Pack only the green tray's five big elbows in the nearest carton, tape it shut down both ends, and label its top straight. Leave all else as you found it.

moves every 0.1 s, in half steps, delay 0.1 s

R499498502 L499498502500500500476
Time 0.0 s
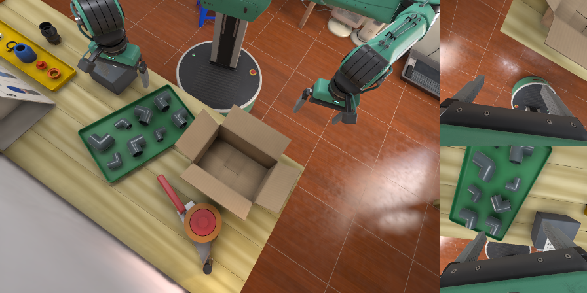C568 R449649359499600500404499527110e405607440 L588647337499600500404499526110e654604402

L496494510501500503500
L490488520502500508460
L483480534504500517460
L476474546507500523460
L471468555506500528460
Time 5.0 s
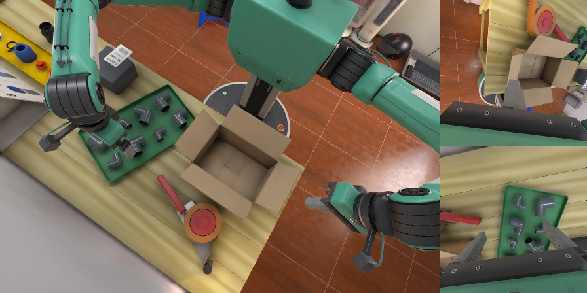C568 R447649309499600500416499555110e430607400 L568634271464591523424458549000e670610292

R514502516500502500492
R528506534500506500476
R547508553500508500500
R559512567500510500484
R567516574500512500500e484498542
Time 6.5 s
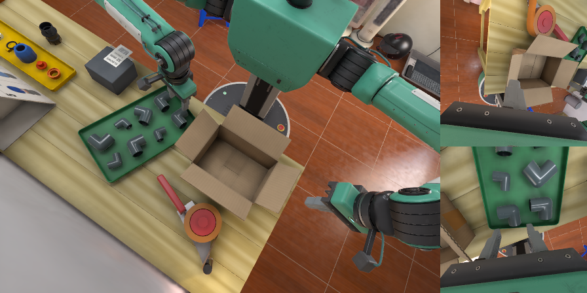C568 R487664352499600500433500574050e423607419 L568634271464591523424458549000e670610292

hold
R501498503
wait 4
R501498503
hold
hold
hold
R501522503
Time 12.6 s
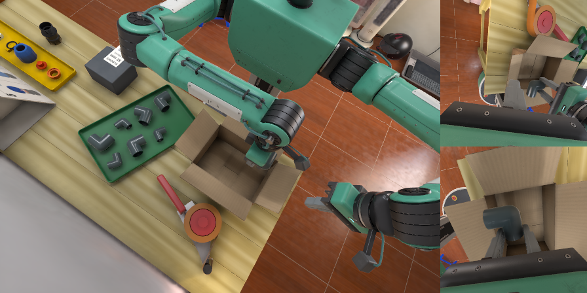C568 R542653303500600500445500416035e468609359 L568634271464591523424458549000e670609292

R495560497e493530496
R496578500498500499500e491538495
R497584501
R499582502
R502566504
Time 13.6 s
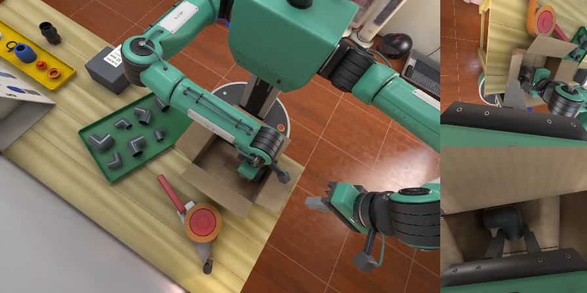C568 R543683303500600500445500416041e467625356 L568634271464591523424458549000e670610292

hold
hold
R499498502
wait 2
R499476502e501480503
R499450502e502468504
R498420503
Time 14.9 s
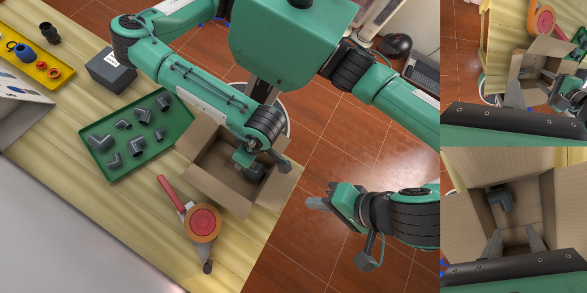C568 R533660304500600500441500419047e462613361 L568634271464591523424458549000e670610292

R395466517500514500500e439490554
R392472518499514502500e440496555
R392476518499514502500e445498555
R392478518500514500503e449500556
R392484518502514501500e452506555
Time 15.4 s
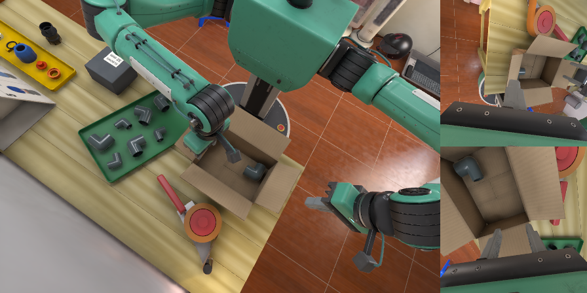C568 R504652308500600499431500428047e445610377 L568634271464591523424458549000e670610292

R390488519500514500500e455510554
R390496519500514500500e458508556
R390502519500514500500
R392512518499514502500
R396526516499514502500
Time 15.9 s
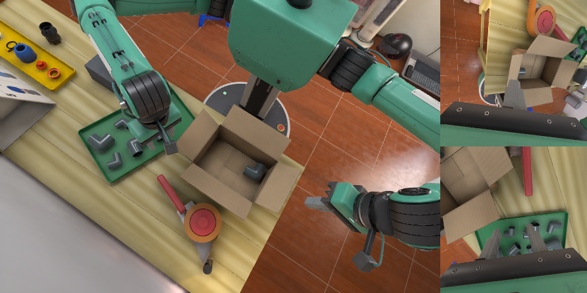C568 R475651313501600499422500438050e433612393 L568634271464591523424458549000e670610292

R409546514502514501500
R426560513502514501500
R453558508500512500500e485526521
R477548507500508500500
R492524505
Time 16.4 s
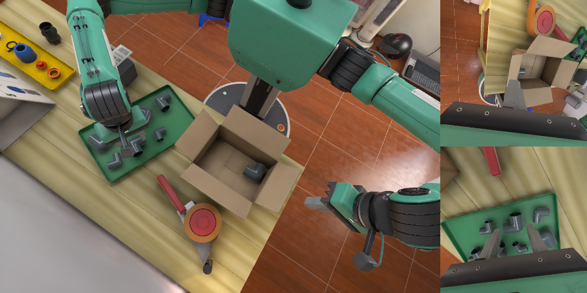C568 R455664315501600500415501447050e426620403 L568634271464591523424458549000e670610292

R498508503
hold
hold
R502522501
R501546503
R498562503
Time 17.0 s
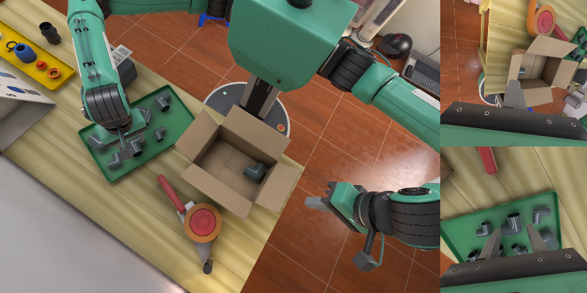C568 R455668316500600500415500448050e425622403 L568634271464591523424458549000e670610292

R498566503497502501500
R501560503e497522501
R501546503e500514496
R499524502500500500500e501512494
hold
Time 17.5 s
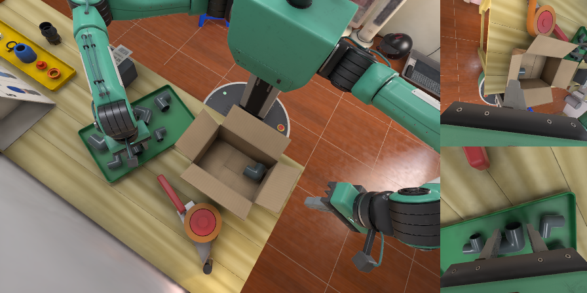C568 R455684316500600499414500449050e424629404 L568634271464591523424458549000e670610292

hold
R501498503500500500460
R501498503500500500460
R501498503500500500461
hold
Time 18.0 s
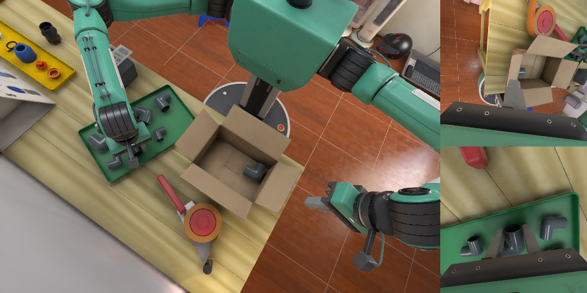C568 R454685316500600500414500449035e424630404 L568634271464591523424458549000e670610292

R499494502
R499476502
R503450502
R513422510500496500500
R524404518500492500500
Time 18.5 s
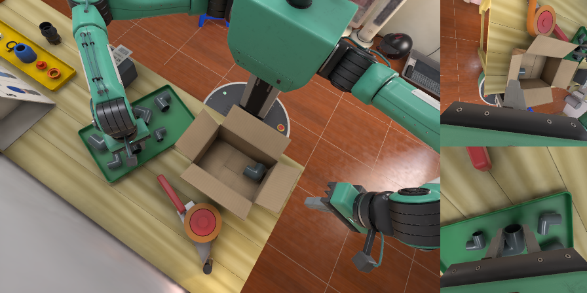C568 R455678316500600500414500448036e424628404 L568634271465591523424458549000e670610292

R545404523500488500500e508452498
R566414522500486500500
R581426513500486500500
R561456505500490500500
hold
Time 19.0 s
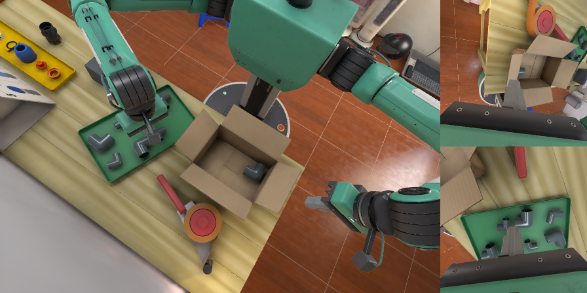C568 R470656320500600499421499439000e426616402 L568634271464591523424458549000e670610292

R501498503
R498498503500500500521
R491502499500502500500
R475510491500506500540
R456524484500510500528
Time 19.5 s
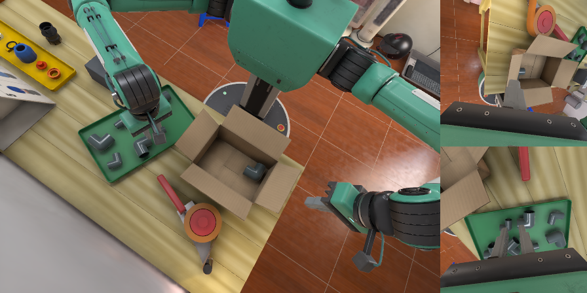C568 R470656319499600499421499439031e427615401 L568634271464591523424458549000e670610292

R443538481500512500500
R450542486500512500500
R470540491501510498500
R486526496500506500500
hold
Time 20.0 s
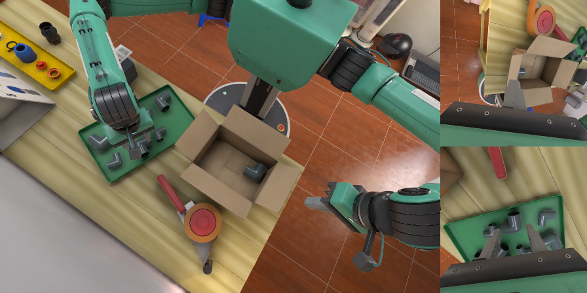C568 R459666315500600500415501447049e426621401 L568634271464591523424458549000e670610292

R501500503
hold
hold
R501512503498502499500
R502534504e498512499
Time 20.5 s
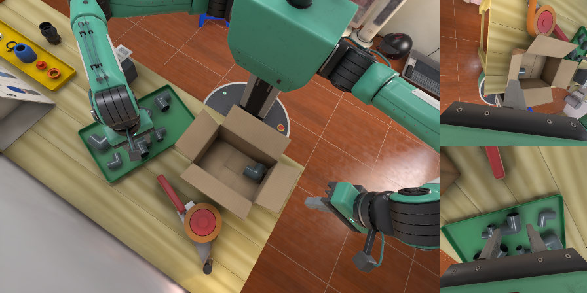C568 R459667315500600500415500448049e426622401 L568634271464591523424458549000e670610292

R502554504
R501564503500502500500
R501564503
R502554501
R501534503
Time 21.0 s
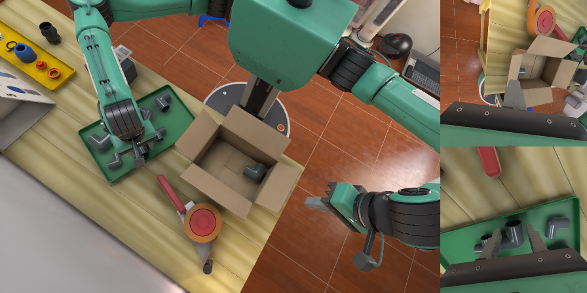C568 R459682315500600500414500449049e425628402 L568634271464591523424458549000e670610292

R501514503
hold
R501498503500500500460
R501498503500500500460
R501498503500500500460
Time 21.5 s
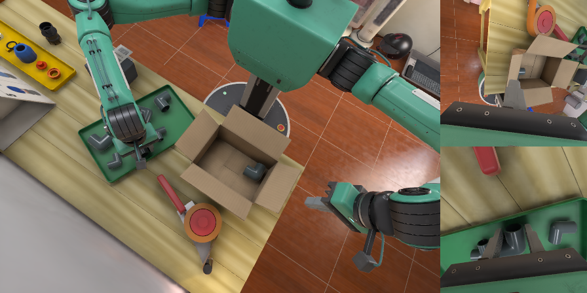C568 R459685315500600500414500449035e424630402 L568634271464591523424458549000e670610292

R499498502500500500490
R499498502500500500490
R501484503500500500490
R502462501
R504434505498498499500e504468498
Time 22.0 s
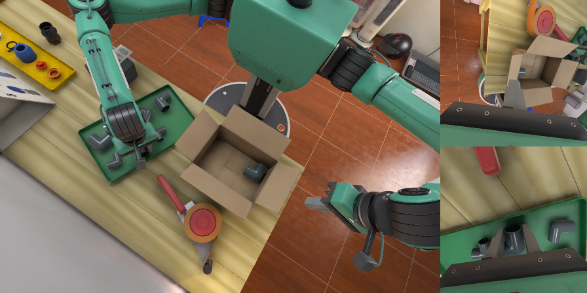C568 R459683315500600500414500449035e425630402 L568634271464591523424458549000e670610292

R511412512500494500500e504458500
R526402519500490500500e506454501
R545404523500488500500e510456495
R561412519500486500500e515456488
R577422512500484500500
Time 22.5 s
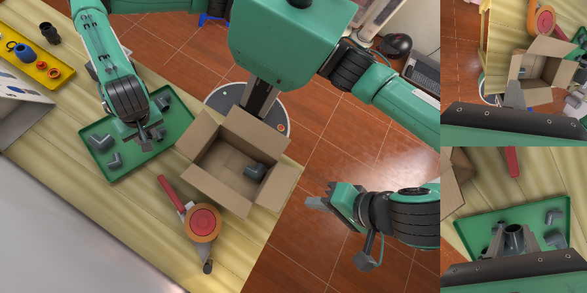C568 R467660319500600499418500443035e426619402 L568634271464591523424458549000e670610292

R587436504500484500500
R596450496500484500500
R602464490501486498500
R606474485501486498500e548476438
R605484483500484500500e554476435
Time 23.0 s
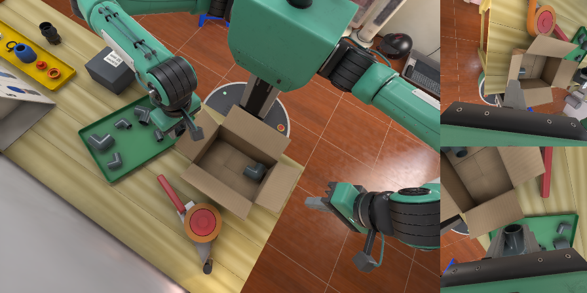C568 R492646318500600500427500432035e434610391 L568634271464591523424458549000e670610292

R605492478500484500500
R605502475498486499500
R604508473498486499500
R601516473498484499500e565502437
R596526475500484500500e567504441
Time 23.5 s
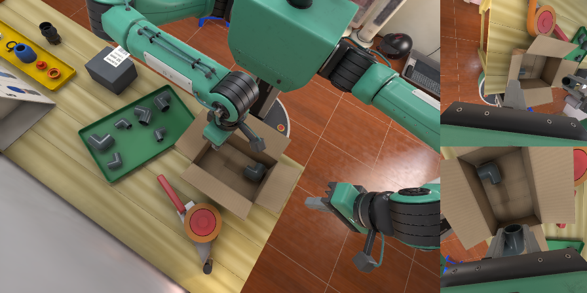C568 R520646311500600500438500422035e450606374 L568634271465591523424458549000e670610292

R576530479500488500500e556512452
R554528484498492499500e541516464
R530518493498494499500e522512480
R510506499
R501500503
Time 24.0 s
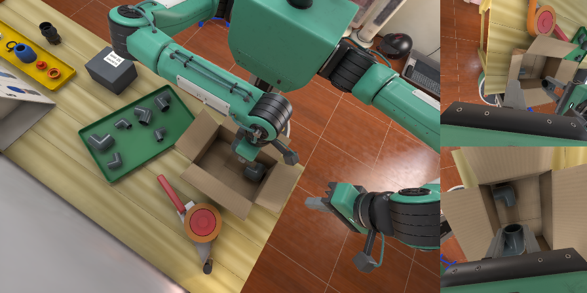C568 R536653306500600500445500416035e463608363 L568634271464591523424458549000e670610292

hold
hold
R501510503
R502526501
R502550501
R501572503
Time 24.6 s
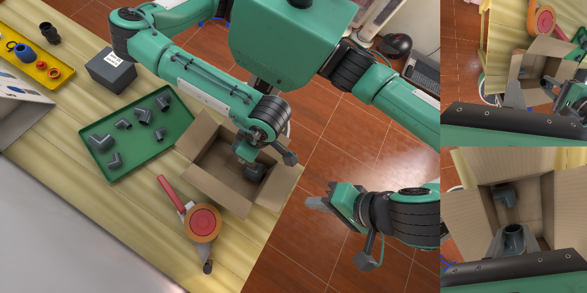C568 R536656306500600500445500416035e463610362 L568634271464591523424458549000e670610292

R501586503e494546491
R499586502e495542492
R501572503500500500500e501538491
R506554506e503532492
R509538505e504522493
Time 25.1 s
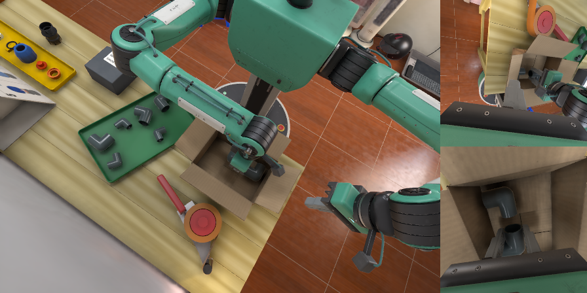C568 R536677306500600500445500416035e461621360 L568634271464591523424458549000e670610292

R510528504500500500510
R507518504500500500509
hold
R501500503
hold
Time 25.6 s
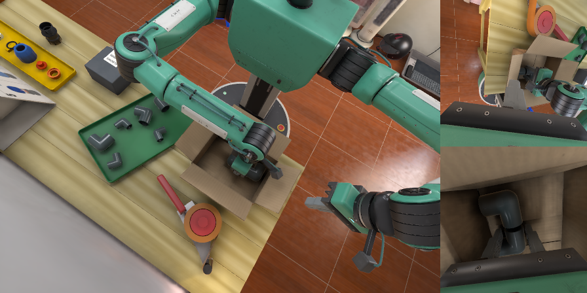C568 R538684306500600500445500416044e462624359 L568634271464591523424458549000e670610292

hold
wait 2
R499476502
R499452502
R499424502
R497404505e504448509
